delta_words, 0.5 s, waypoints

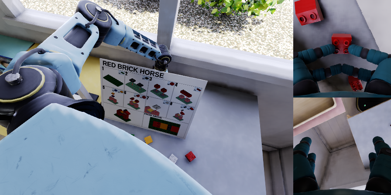R 469 278 -191, 0 100 0, -77 0 64, 112, tips 19 -66 131, 19 66 131, -19 66 131, -19 -66 131. L 65 652 456, 0 100 0, -78 0 -62, 20, tips 19 17 109, 19 -19 110, -19 -6 103, -19 6 103. Base. Head 40 60. Camera 672, 0 87 50, 100 0 0

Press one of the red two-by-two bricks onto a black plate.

R right 0t500500500i500500500m500500500r500500500 L right 2 up 103 near 9 close 15t500488493i500519486m500504498r500495497 B500500500
